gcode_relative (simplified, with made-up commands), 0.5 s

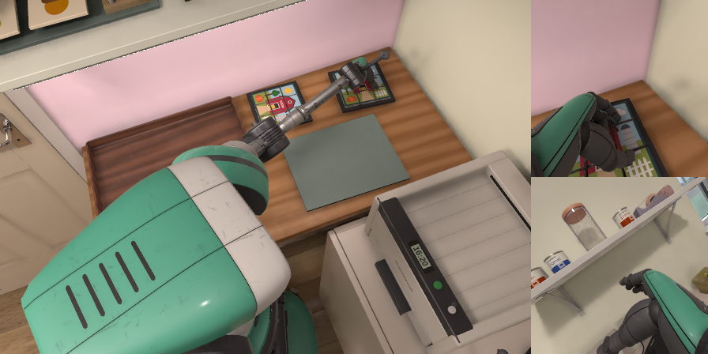R 518 -148 378, 60 78 -15, 79 -56 26, 96, tips 15 -12 123, 21 106 124, 4 106 125, -13 107 122, -28 104 102. L 466 767 36, 55 8 -83, 17 -99 1, 35, tips 14 -12 124, 15 -79 126, 7 -45 64, -10 -43 56, -22 -41 51. Base. Camera 152 -181 1096, -4 50 -87, 100 -4 -7

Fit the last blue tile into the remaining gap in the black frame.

T2 G91 G1 X0.1 Y0.0 Z9.3 A0.0 B0.0 C0.0 S50.1
T2 M100 (thumb) 0.8 10.1 0.0
T2 M100 (index) 0.0 -11.9 -0.6
T2 M100 (middle) -1.0 0.5 6.9
T2 M100 (ring) 0.1 1.8 8.3
T2 M100 (little) 0.6 0.5 6.2
